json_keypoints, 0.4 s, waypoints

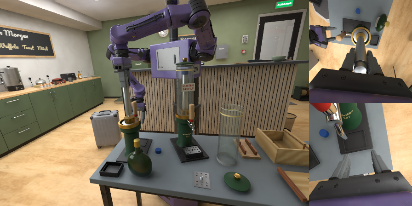R 400 -55 122, 39 23 -89, 50 -87 -1, 56. L 536 58 399, 0 0 -100, 88 48 0, 31. Base. Camera 924 621 498, -69 -67 -29, -68 73 -7
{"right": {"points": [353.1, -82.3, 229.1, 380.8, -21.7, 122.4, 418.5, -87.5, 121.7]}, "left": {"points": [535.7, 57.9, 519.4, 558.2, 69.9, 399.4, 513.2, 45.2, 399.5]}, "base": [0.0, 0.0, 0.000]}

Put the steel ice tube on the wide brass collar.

{"right": {"points": [352.9, -82.3, 229.2, 380.6, -21.7, 122.5, 418.4, -87.5, 121.8]}, "left": {"points": [535.0, 58.1, 509.2, 543.9, 62.6, 389.2, 526.3, 53.0, 389.2]}}
